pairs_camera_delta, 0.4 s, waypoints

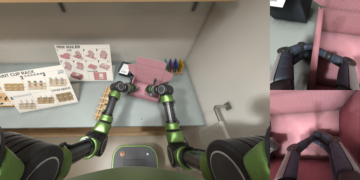R 126 14 910, 4 13 99, 97 25 -7, 0, tips 0 -6 145, 12 3 146, -12 2 145. L -22 -36 949, 11 -15 98, 97 23 -7, 5, tips 0 13 127, 12 -9 129, -12 -9 130. Base. Head 0 58. Camera 801, 0 -53 -85

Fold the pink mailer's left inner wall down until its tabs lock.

R: position x=+0 y=+0 z=+3 rotation rx=-0.4 ry=+0.0 rz=+0.0 thumb thumb_x=+0 thumb_y=+2 thumb_z=-1 index index_x=+0 index_y=-1 index_z=+0 middle middle_x=+0 middle_y=+0 middle_z=+1 | L: position x=+0 y=+3 z=+5 rotation rx=+0.9 ry=+0.5 rz=+0.1 grip=-5 thumb thumb_x=+0 thumb_y=-3 thumb_z=-1 index index_x=+0 index_y=+5 index_z=-1 middle middle_x=+0 middle_y=+4 middle_z=-2 | base forward=+0 left=+0 turn_left=+0.0
